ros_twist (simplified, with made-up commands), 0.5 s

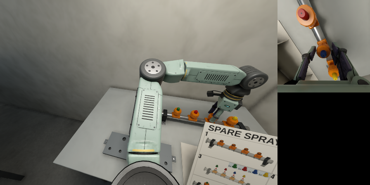R 601 -348 105, 0 1 -100, 88 -47 0, 48. Base. Camera 240 13 533, 75 11 -65, 15 -99 0

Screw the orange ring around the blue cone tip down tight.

twist: {linear: {x: 0.000, y: 0.000, z: 0.001}, angular: {x: 0.00, y: 0.00, z: 0.01}}
gripper: {position: 0.027}
cmd_vel: {linear: {x: 0.000, y: 0.000}, angular: {z: 0.000}}
